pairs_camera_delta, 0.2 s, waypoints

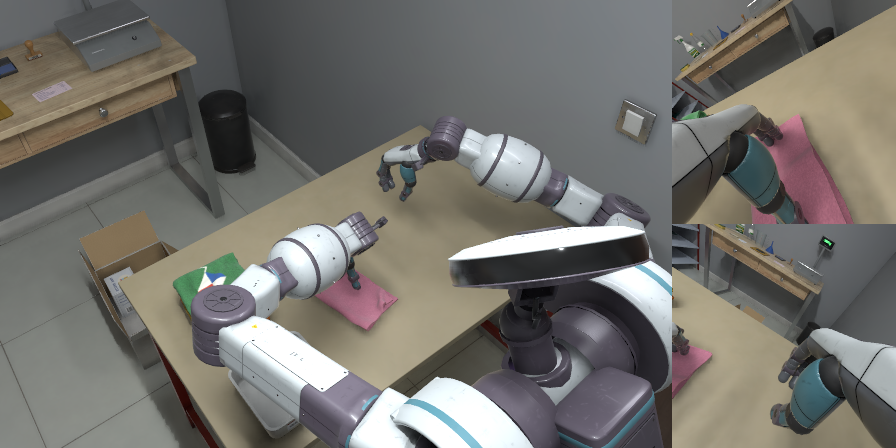R 163 -93 1703, -5 74 67, -68 -52 52, 35, tips 22 30 153, 30 86 154, 6 86 155. L -2 131 1683, 11 73 67, 76 37 -53, 119, tips 21 14 152, 30 -130 153, 6 -130 155. Base. Camera 1307, -5 -71 -70

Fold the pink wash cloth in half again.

R: position x=+0 y=+0 z=+0 thumb thumb_x=+0 thumb_y=+0 thumb_z=+0 index index_x=+0 index_y=+0 index_z=+0 middle middle_x=+0 middle_y=+0 middle_z=+0 | L: position x=-7 y=-4 z=+4 rotation rx=+0.1 ry=+0.1 rz=-0.1 thumb thumb_x=+0 thumb_y=+0 thumb_z=+0 index index_x=+0 index_y=-1 index_z=+0 middle middle_x=+0 middle_y=+0 middle_z=+0
